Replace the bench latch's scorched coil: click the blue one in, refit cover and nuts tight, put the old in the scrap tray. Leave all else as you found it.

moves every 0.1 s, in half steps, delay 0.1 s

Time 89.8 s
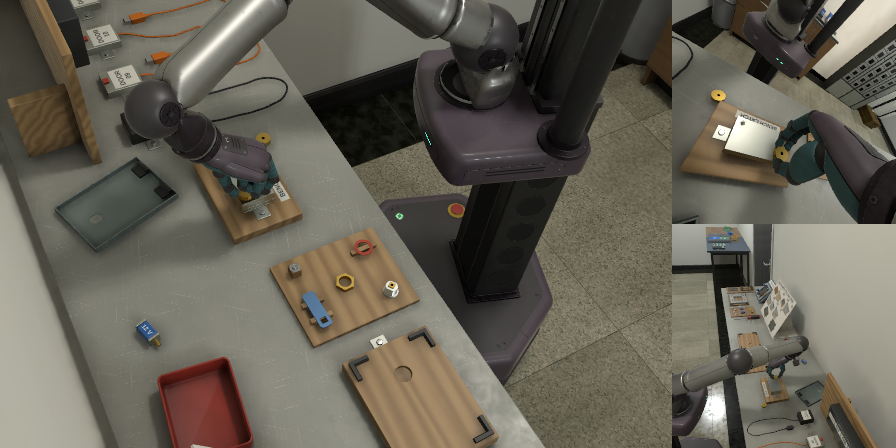C553 R478735442500600500596500529016t514530624i524561624m506563625r490543556l478542551e502668502

R501468503
R501472503500498500500
R501482503
hold
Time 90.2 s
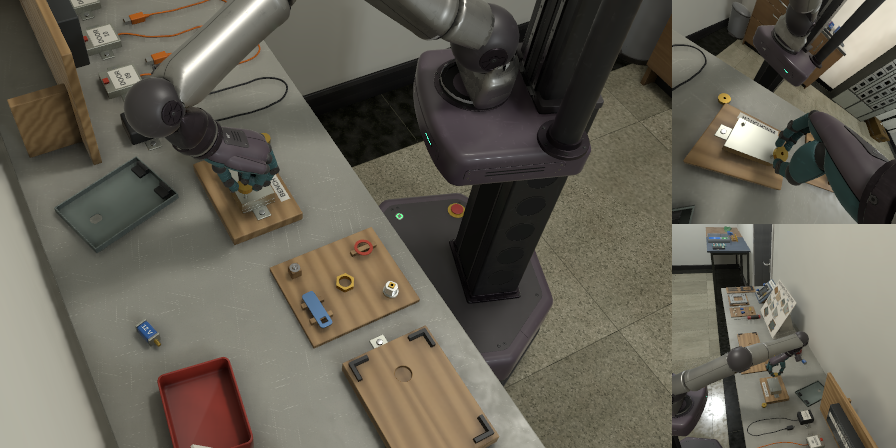C553 R478731442500600500594500534016t514530624i524561624m506563625r490543556l478542551e503668499

hold
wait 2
R542498503
R581498506
R610496509
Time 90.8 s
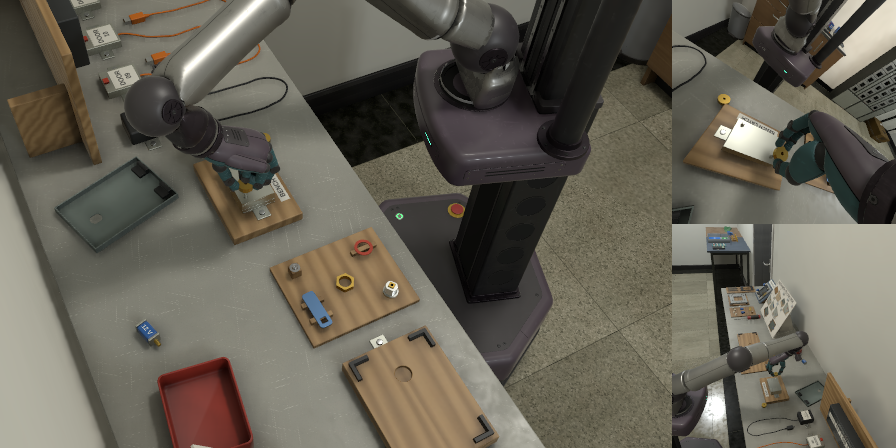C553 R479731442500600500594500535016t514530624i524561624m506563625r490543556l478542551e504667500

R619498510
R617506509t501512497
R611520507
R594546506
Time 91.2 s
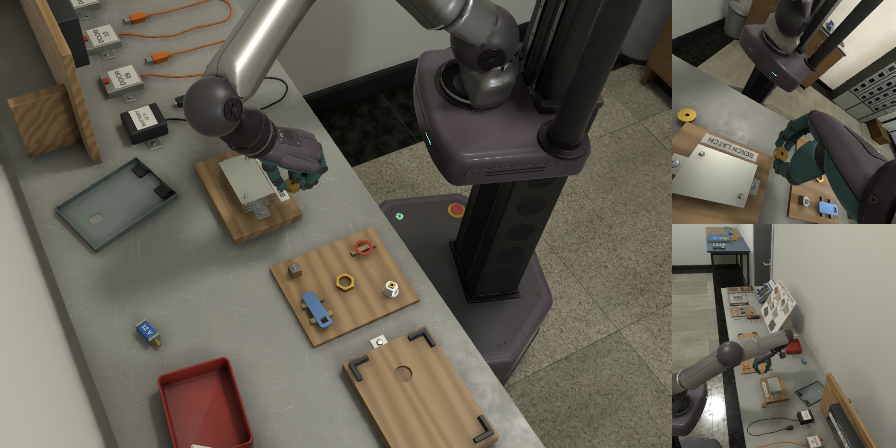C553 R499731443499600500594500535016t514530624i524561624m506563625r490543556l478542551e510657506

R573570505
R543578504
R522570504
R507546503
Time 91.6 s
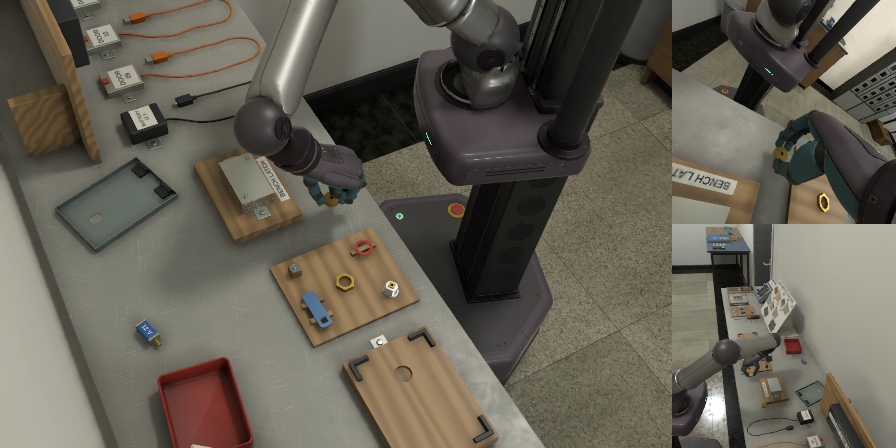C553 R512741443500600501594500535016t514530624i524561624m506563625r490543556l478542551e512656507

R504526501t501509498i499498500m500494498
Rt500503499i500499500m500498499
R501502503500498500500t500499500i500501500m500501500
Rt500497500i500503500m500503500
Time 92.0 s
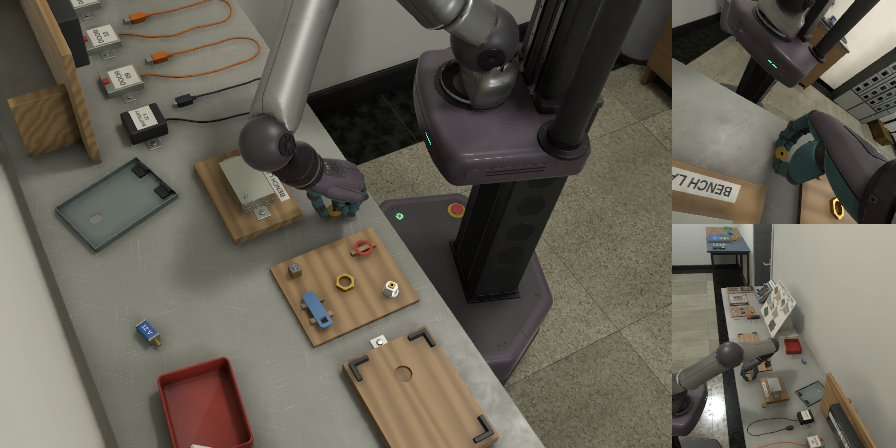C553 R513748443500600500594500535017t515530624i523561625m506563625r490543556l478542551e509658506

Rt500496500i500505500m500505500
hold
Ri500503500m500504500r500499502l500499502
Ri500503500m500502500r500499503
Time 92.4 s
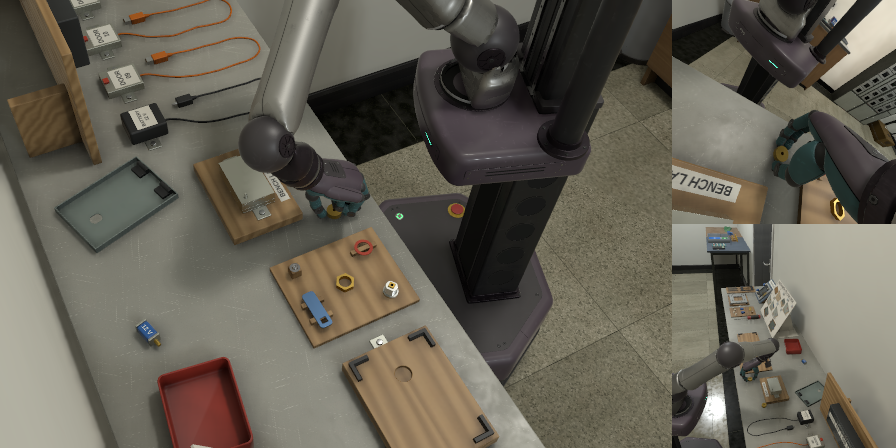C553 R513748443500600501594500535025t514526624i524565625m506568625r490543556l478542551e509658506

Rr500498507l501498505
R502482501498506499500r500500505l501497504
R501454503498516499500i500501501r500499503l501498505
R487426506499538502500t501487501i500513501m500512500r500500502l500499504
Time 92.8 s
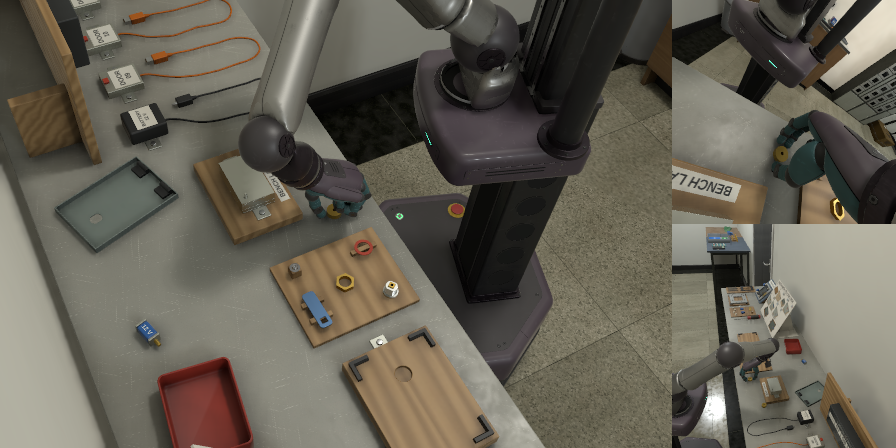C553 R513747443500600500594500535028t514525624i524568625m506569625r490541562l479540555e510658506

R466406510500568500500t501481500i500519500m500518500r500500502
R438412517500594500500m500516500r500500502
R411438524500610500500r500500502
R400466525500620500500
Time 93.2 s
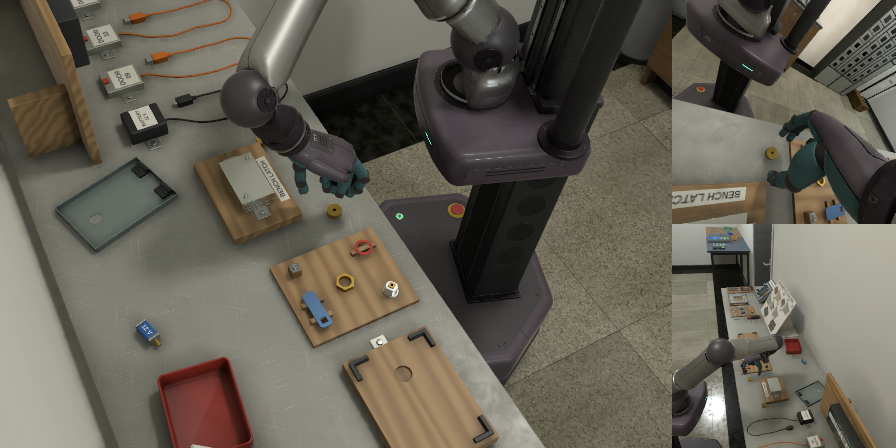C553 R508733445500600500600500501061t515509624i524585625m506585626r490541564l478539559e516651514

R397486527500624500500
R409494525500624500500r500500501
R419498522499624502500
R433500519499624502500
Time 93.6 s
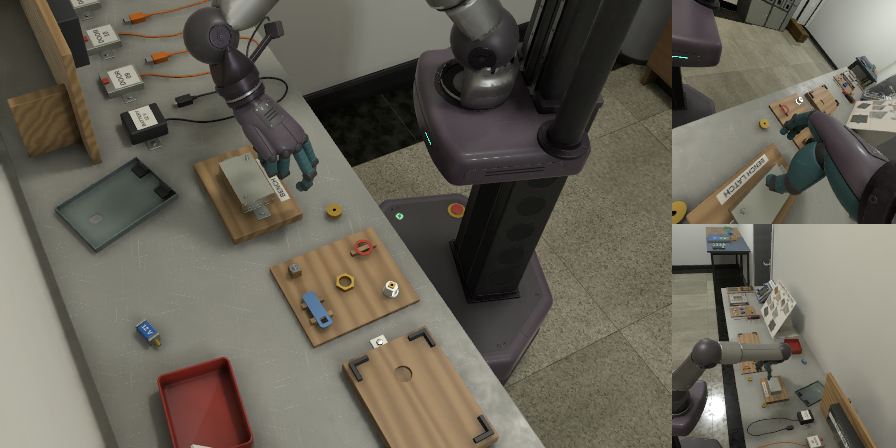C553 R491729448501600501575500433066t515506624i524588625m506588625r490541565l478539559e523646524

R444504517499624502500
R458510514499624502500
R473516509499626502500
R484518507499620502500
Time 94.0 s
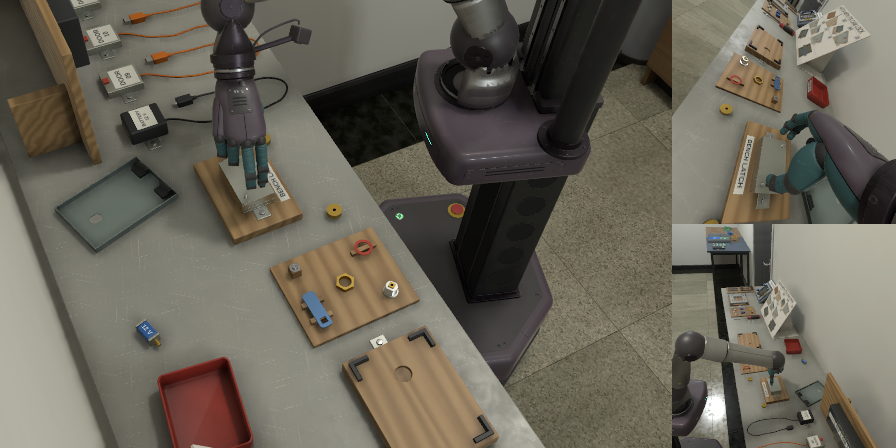C553 R480730451501600500509500400066t515506624i524588625m506588625r490541566l478539559e536638526

R494516504499610502500
R499512502501600503500
R504508501501586503500
R504504500501570503500
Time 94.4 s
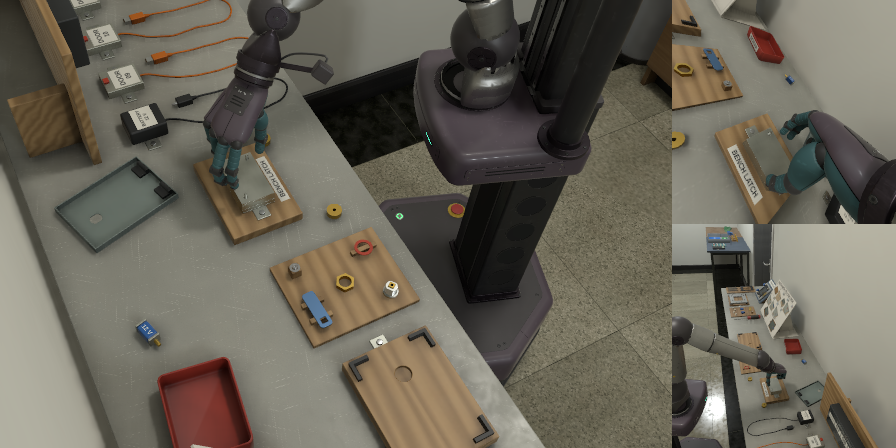C553 R477733452501600500444501417066t515506624i524588625m506588625r490541566l478539559e550632517

R504504500499560502500
R504508500499552502500
R503522499499536502500
R502536501
